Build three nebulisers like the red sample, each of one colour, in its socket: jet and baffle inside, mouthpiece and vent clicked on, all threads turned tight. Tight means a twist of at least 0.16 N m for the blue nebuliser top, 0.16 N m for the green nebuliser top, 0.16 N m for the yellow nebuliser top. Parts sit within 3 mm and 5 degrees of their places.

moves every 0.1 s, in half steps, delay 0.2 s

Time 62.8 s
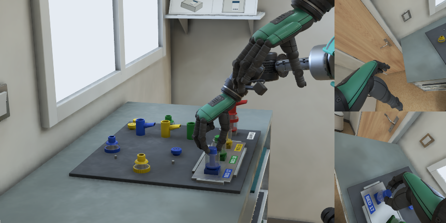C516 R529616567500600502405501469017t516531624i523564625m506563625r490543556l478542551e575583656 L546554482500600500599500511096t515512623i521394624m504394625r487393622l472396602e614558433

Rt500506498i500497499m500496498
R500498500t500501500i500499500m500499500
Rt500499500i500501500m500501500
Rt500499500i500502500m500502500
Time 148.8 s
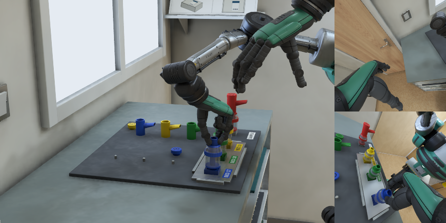C516 R529611566502600504596497529013t515532624i524562625m506559625r490543556l478542551e561551613 L546554482500600500599500511096t515512623i521394624m504394625r487393622l472396602e615556433

R498502502498598500500t501505499i500497499m500498499
R500502502498576500500t500499500i500501500m500501500
R500502500498544500500t500499500i499502500m500501500
R502502500500518500500t501499500i499502500m500502500
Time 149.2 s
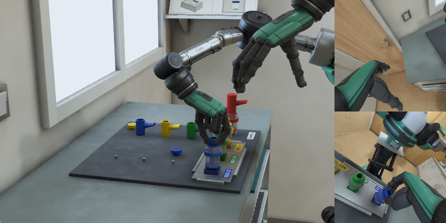C516 R528611566505600501591496459014t514531624i524562625m506560625r490543556l478542551e563550628 L546554483500600500599500511096t515512623i521394624m504394625r487393622l472396602e615556433

Rt501498500i500503500m500503500
Rt501495500i500505500m500508500r500499501l500499501
Rt501487500i500510500m500515500r500500503l500500503
Rt501480500i500514500m500522500r500499504l500499504
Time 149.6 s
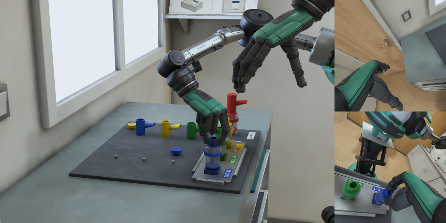C516 R529612566505600501585496447019t514529624i523565626m506562625r490543556l478542551e563550630 L546554482500600500599500511096t515512623i521394624m504394625r487393622l472396602e615556433

Rt501482499i500513500m500515500r500499503l501498506
R500498500t500493500m500506501r500497504l501497504
Rr500498504l500500502
R500498500500492502500t500503501m500499500r500498503l500500502
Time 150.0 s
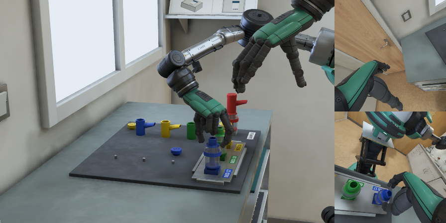C516 R529612567505600500585496447057t515510624i523580626m506583625r490542560l478540557e563550630 L546554482500600500599500511096t515512623i521394624m504394625r487393622l472396602e615556433

R500498504497468506500t500502500r500500502
R499496506497440510500r500500502e494492463
R502498504499412508500
R502498498500394504500r500501501l501500501
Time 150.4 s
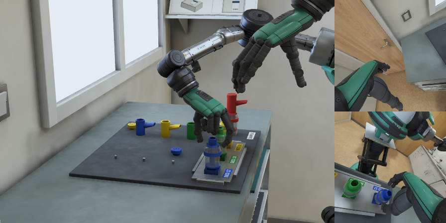C516 R528611567501600499594499465055t515512624i523582626m506582625r490540565l478540559e563549627 L546554483500600500599500511096t515512623i521394624m504394625r487393622l472396602e615556433

R502500496502386500500
R502498496502384500500
R502500498502384500500
R502498500502384500500e507474471
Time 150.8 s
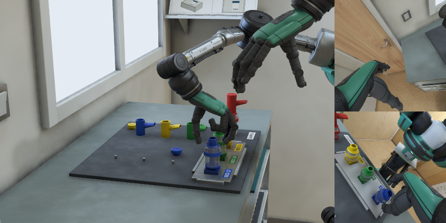C516 R528611567500600499596501529055t515512624i523582626m506582625r490540566l479540560e561549614 L546554482500600500599500511096t515512623i521394624m504394625r487393622l472396602e615556433

R500498500502384500500
R500498502502384500500
R500500500502384500500
R500498500500386502500e519454528
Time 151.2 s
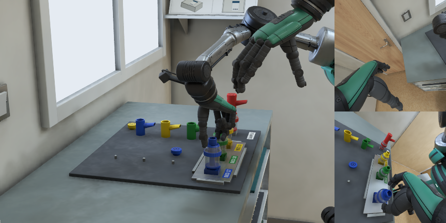C516 R528611567500600499537500593055t515512624i523582626m506582625r490540566l479540560e562544611 L546554482500600500599500511096t515512623i521394624m504394625r487393622l472396602e615556433

R498498500500386502500e526444535
R500498502500386500500
R500498500502386500500
R500502500502386500500
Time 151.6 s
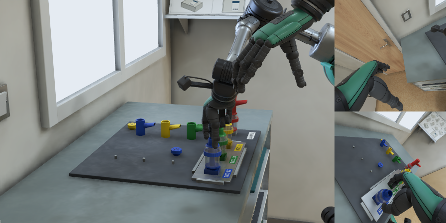C516 R528611567500600499469500595055t515512624i523582626m506582625r490540566l479540560e567535619 L546554482500600500599500511096t515512623i521394624m504394625r487393622l472396602e615556433

R500510500502386500500
R500518500500384500500
R500522500500384500500
R500522500500386500500
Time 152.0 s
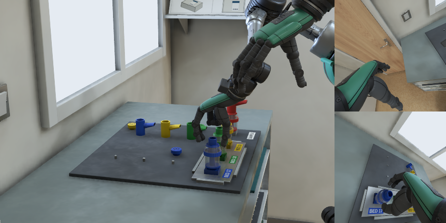C516 R528613567500600500406500535055t515512624i523582626m506582625r490540566l479540560e572534636 L546554482500600500599500511096t515512623i521394624m504394625r487393622l472396602e615556433

R500520502500386500500
R500518504500392500500t500504500i500496500m500496500
R498516504498406500500t500505500i500495500m500495500e529524551
R496512504498430500500t500505500i500495500m500495500e517514528
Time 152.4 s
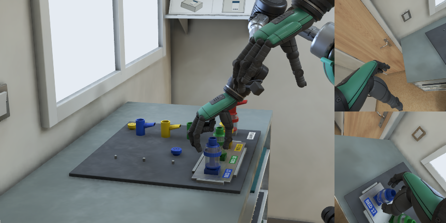C516 R529617567500600501406500467055t515512624i523582626m506582625r490540566l479540560e578542654 L546554482500600500599500511096t515512623i521394624m504394625r487393622l472396602e615556433

R496506502498462500500t500504500i500495500m500495500e507510513
Rt500504500i500495500m500495500
Ri500495500m500495500
Rt500499500i500499500m500495500
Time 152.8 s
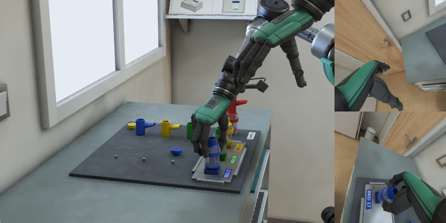C516 R528618567500600500427500431043t515517624i523575626m506575625r490540566l479540560e580544657 L546554482500600500599500511096t515512623i521394624m504394625r487393622l472396602e615556433

Rt500505499i500498499m500499499l500500499
Rt500512498i500496499m500497499r500500498l500500498
Rt501517497i499493499m500495498r500500497l500500497
Rr500500497
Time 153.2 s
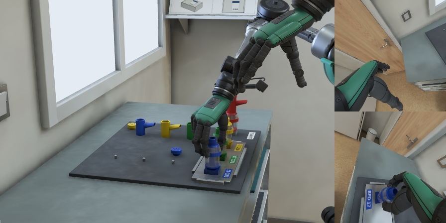C516 R528619567500600500427500432041t515517624i524573625m506573625r490540566l479540559e580544657 L546554482500600500599500511096t515512623i521394624m504394625r487393622l472396602e615556433

Ri499491498m500493498r500500497l501501498
R502500500500518500500r500500497l501501498
R504502500500546500500l501501498
R504502498500576500500t501515498i499492499r500500497l500500498
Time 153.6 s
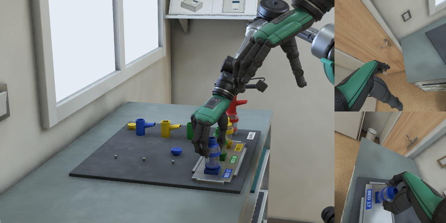C516 R528619567500600500427500432039t515519624i524573625m506573625r490540562l479540556e580543657 L546554482500600500599500511096t515512623i521394624m504394625r487393622l472396602e615556433

R500502498500598500500
R498502498500612500500r500501497l500500498e456474419
R498502498500616500500
R498500498500618500500t503516497l500501498
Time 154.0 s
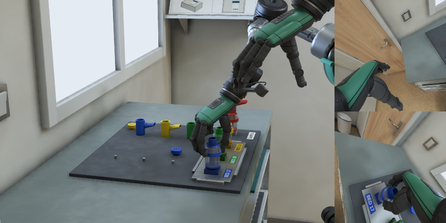C516 R529619567500600500402500480039t514519624i524573625m506573625r490540559l479541554e575540648 L546554482500600500599500511096t515512623i521394624m504394625r487393622l472396602e615556433

R500500500500616500500
R502502502500616498500r500501499l500501498e466504404
R504502500500616498500
R504502500500618498500
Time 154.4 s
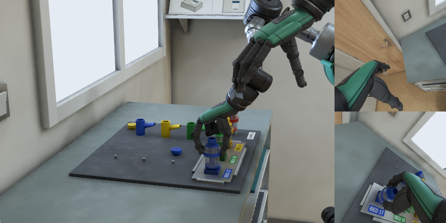C516 R528619567499600499417500556039t515519624i524572625m506573625r490541557l478542552e567539629 L546554482500600500599500511096t515512623i521394624m504394625r487393622l472396602e615557433

R504502498500618498500r499501499
R502502498500616498500
R502502498498616498500
R502502498498616498500e489532471
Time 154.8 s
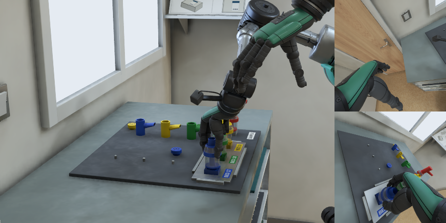C516 R528619568499600500483500598039t515519624i524573626m506573625r490542556l478542551e562545615 L546554482500600500599500511096t515512623i521394624m504394625r487393622l472396602e615556433

R502502500498616500500
R502502498500614500500
R500502500498614500500
R498502500498616500500
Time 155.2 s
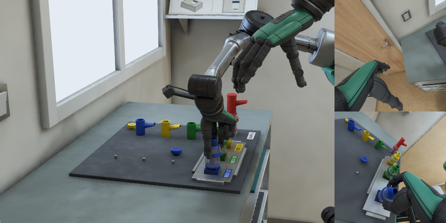C516 R529619567500600500566500575039t516519624i524573626m506573625r490543556l478542551e560551611 L546554482500600500599500511096t515512623i521394624m504394625r487393622l472396602e615556433

R498502502498616500500
R498502502498616500500e507504565
R498502504498616500500t502514498i499493499
R498502504498604502500t501506499i499497499m500497499
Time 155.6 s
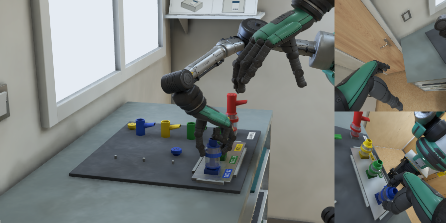C516 R529619567500600501599500516039t516519624i524573626m506573625r490543556l478542551e560555619 L546554482500600500599500511096t515512623i521394624m504394625r487393622l472396602e615556433

R500502502498586502500t500499500i500501500m500501500
R500502502498554502500
R500502502498524500500t501498500i500502500m500502500
Rt501498500i500502500m500502500
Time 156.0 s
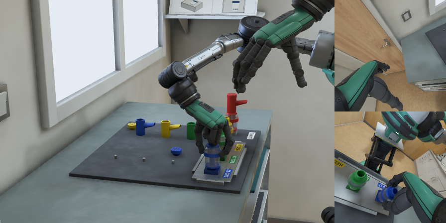C516 R529619567500600500588500452041t515517624i524574625m507574625r490543556l478542551e563554632 L546554482500600500599500511096t515512623i521394624m504394625r487393622l472396602e615557433

Rt501496500i500504500m500503500
R500498500500500502500t500495500i500507500m500506500r500500503l500498504
R500498500r500499504l500499503
Ri500503500r500498507l501498506
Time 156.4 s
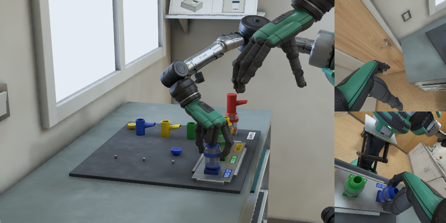C516 R529620567501600500585499447048t516514624i524577626m507577625r490543556l478542551e563554633 L546554482500600500599500511096t515512623i521394624m504394625r487393622l472396602e615557433

R500500500500492500500r500499504l501500503
R498498500500468500500r500501504l500500503
R496496500502440500500r500500502l500500502
R498496498502412500500r500500502
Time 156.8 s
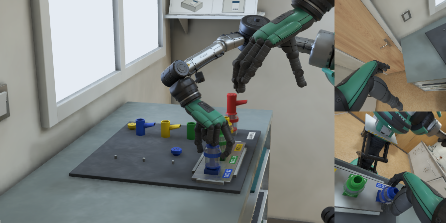C516 R529619568500600500587500450055t515511624i524582625m507582625r490541562l478540556e563554631 L546554482500600500599500511096t515512623i521394624m504394625r487393622l472396602e615557433

R500500496502394500500t500501500e485502416
R504500496500386500500r500499501l501500501
R504498498502384500500r500499501
R504498500502384500500
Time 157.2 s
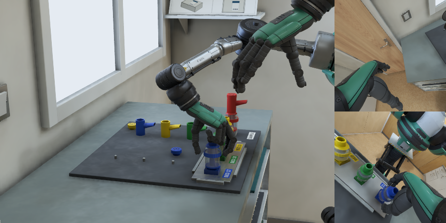C516 R528619567500600499600500510055t515511624i524582625m507582625r490541565l478540558e560555617 L546554482500600500599500511096t515512623i521394624m504394625r487393622l472396602e615556433

R500500500502384500500r500500501l500499501e506472466
R500500500502384500500
R500498500502384500500
R502500502502384500500
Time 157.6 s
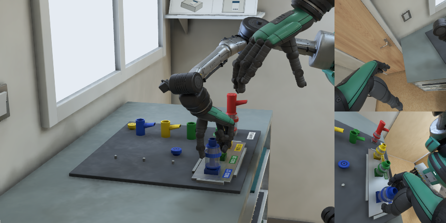C516 R528619567500600499563500578055t516512624i524582625m507582625r490540566l478539559e561550611 L546554482500600500599500511096t515512623i521394624m504394625r487393622l472396602e615556433

R498498502502384500500
R498498502500384500500
R498498500500386500500
R500498500500386500500e523466565
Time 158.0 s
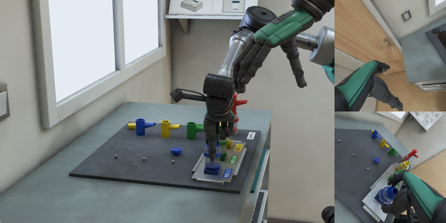C516 R528619567500600500488500599055t516512624i524582625m507582625r490540566l478539560e563544617 L546554482500600500599500511096t515512623i521394624m504394625r487393622l472396602e616556433

R500498500500386500500
R500500500500386500500
R498500498500386500500
R500500500500386500500
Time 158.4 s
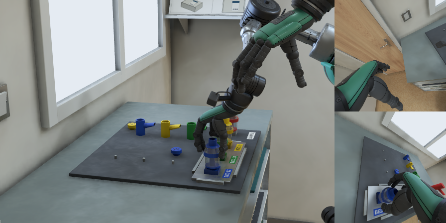C516 R528619567501600500421501561055t516512624i524582625m507582625r490540566l478539560e568539631 L546554482500600500599500511096t515512623i521394624m504394625r487393622l472396602e615556433

R502500500500386500500e546512599
R502500502500386500500
R502500504500390500500t499504500i500496500m500497501
R500498504498406500500t499505500i500495500m500496501
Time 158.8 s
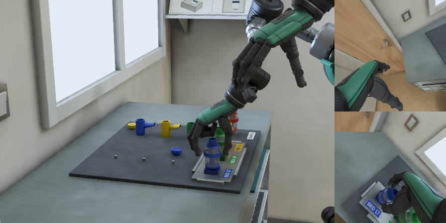C516 R529619567501600501401501486055t516512624i524582625m507582625r490540566l478539560e576541650 L546554482500600500599500511096t515512623i521394624m504394625r487393622l472396602e615557433

R498498504498430502500t500505500i500495500m500495500e522512535
R498500502498462500500t500504500i500495500m500495500
Rt500504500i500495500m500495500
Rt500504500i500494500m500495500
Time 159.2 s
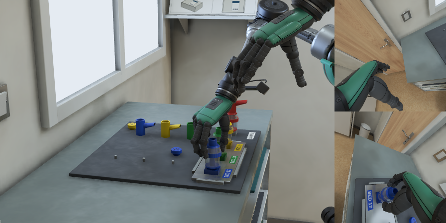C516 R529619567499600500426500433045t515517624i524577626m507577625r490540566l478539560e580544657 L546554483500600500599500511096t515512623i521394624m504394625r487393622l472396602e615556433

Rt500499500i500499500m500495500
Rt501506499i499497499m500497499
Rt501515497i499494498m500495498r500500497l501501498
Rt502523495i499490498m499492497
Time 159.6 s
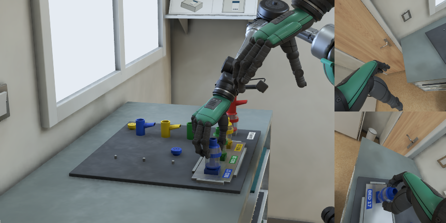C516 R529619567500600500427500432041t515516625i524573626m507573626r490540566l478539560e580544657 L546554482500600500599500511096t515512623i521394624m504394625r487393622l472396602e615556433

Rt502522495m499491497r500500497l501501497
Rt502522495i499488498m500489497r500500497
R500500500500518500500l501500498
R502502500500542500500r500500497l500500498
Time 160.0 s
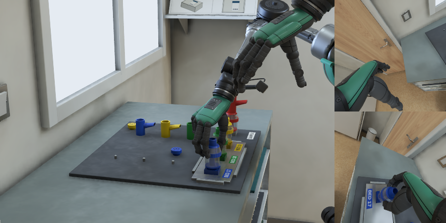C516 R529619567500600500427500432038t515519624i524573625m506573625r490540563l479540557e580544657 L546554482500600500599500511096t515512623i521394624m504394625r487393622l472396602e615556433

R502504498500572500500l500500498
R500504498500594500500r500501497l500500498
R498502496500606500500e458476425
R496502498500610500500r500501497l500501498
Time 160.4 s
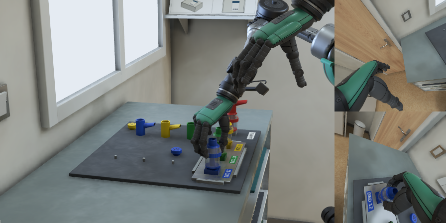C516 R529619567500600500408500460038t514519624i525572625m507572625r490540560l479540554e577542652 L546554482500600500599500511096t515512623i521394624m504394625r487393622l472396602e615556433

R496502498500610500500
R500502500500610500500e460492399
R502502500500610500500m499490497r500501499l500501499
R502502500500610500500
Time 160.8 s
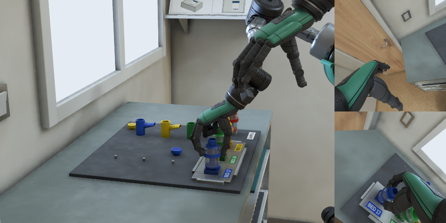C516 R528619567500600499409500541038t514519624i525572625m507572625r490541557l478541552e569539635 L546554482500600500599500511096t515512623i521394624m504394625r487393622l472396602e615556433

R502502500500610498500
R502502500500610498500
R502502500500610498500
R504502498500610498500
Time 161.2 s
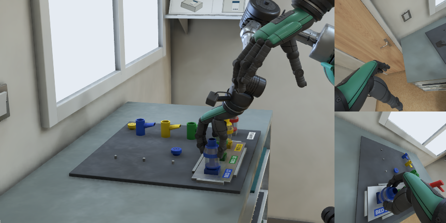C516 R528619567499600500462500592038t514519624i525572625m506572625r490542556l478542551e563543619 L546554482500600500599500511096t515512623i521394624m504394625r487393622l472396602e615556433

R502502498498610498500t505522495i498489498r500501499e488532459
R502502498498610498500
R502502498498610500500
R500502500498608500500
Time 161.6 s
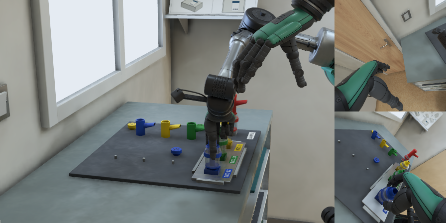C516 R528620567499600500527500596038t515519624i524572625m506572625r490543556l478542551e561549611 L546554482500600500599500511096t515512623i521394624m504394625r487393622l472396602e615557433

R500502500498598500500
R500502500498584498500t501522495i498488497
R498502500498576500500
R498502500498572500500e501504528
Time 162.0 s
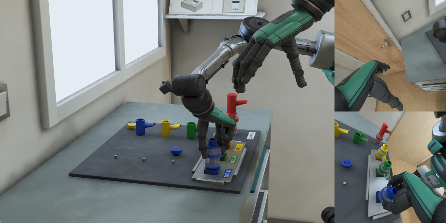C516 R529620567500600501586500551038t516519624i524573626m506572625r490543556l478542551e560555613 L546554482500600500599500511096t515512623i521394624m504394625r487393622l472396602e615557433

R498502502498572500500
R498502502498570500500
R498502502498570502500
R498502502498570502500
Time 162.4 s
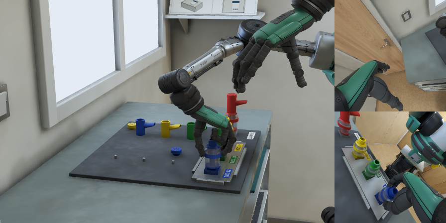C516 R529620567500600500600500504038t513519624i524572625m506573625r490543556l478542551e560555619 L546554482500600500599500511096t515512623i521394624m504394625r487393622l472396602e615557433

R500502502500572502500
R502502502500572500500t508522496
R502502502498554500500
R500502502t512522496
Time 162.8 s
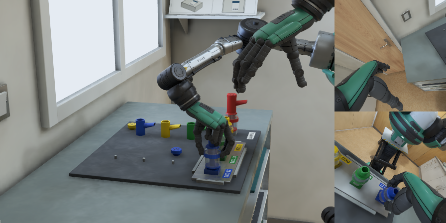C516 R529620568500600501591500458038t509519624i524572625m506573625r490543556l478542551e562555630 L546554482500600500599500511096t515512623i521394624m504394625r487393622l472396602e615557433

R498502502500508502500t516523495i498490498m499488496
hold
Rt518523495
Rt512515498i498494499m499492498
